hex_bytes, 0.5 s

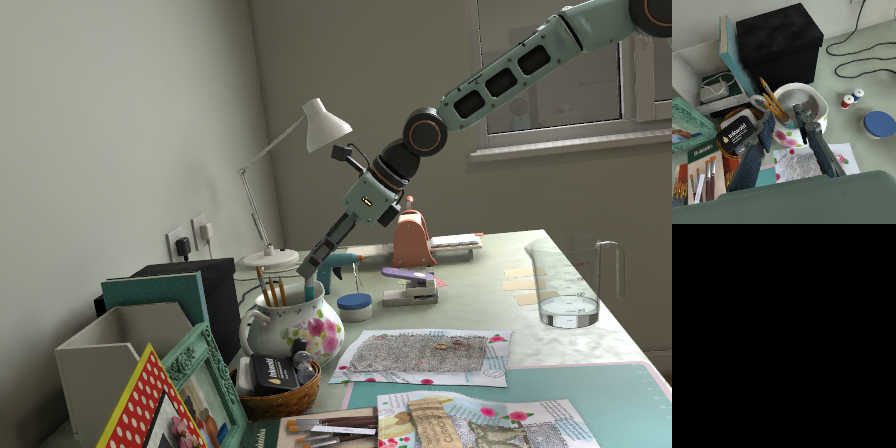R -71 260 999, -70 68 19, 21 -6 98, 36. Camera 450, -3 20 98, 99 13 0

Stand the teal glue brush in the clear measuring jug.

7BA8028C18037FC804BDE
